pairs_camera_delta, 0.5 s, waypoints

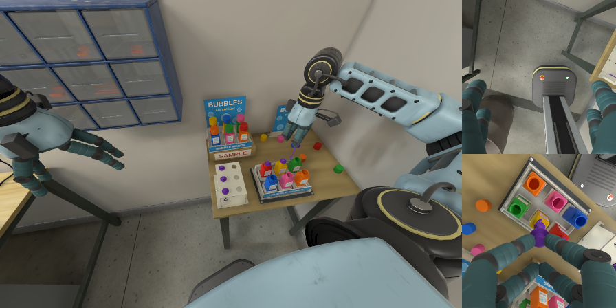R 206 -49 512, 0 66 75, -68 55 -49, 8, tips 19 -11 131, 19 13 131, -19 6 130, -19 -6 130. L -306 33 315, 0 65 76, 89 -35 30, 112, tips 19 66 131, 19 -66 131, -19 -66 131, -19 66 131. Base. Camera 576, 0 -65 -76

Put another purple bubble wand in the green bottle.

R: position x=+45 y=-7 z=+27 rotation rx=+0.3 ry=+0.5 rz=-0.3 grip=-8 thumb thumb_x=+0 thumb_y=+8 thumb_z=-3 index index_x=+0 index_y=-13 index_z=-6 middle middle_x=+0 middle_y=-11 middle_z=-5 ring ring_x=+0 ring_y=+11 ring_z=-5 | L: position x=+0 y=+0 z=+0 rotation rx=+0.0 ry=+0.0 rz=+0.0 | base forward=+0 left=+0 turn_left=+0.0
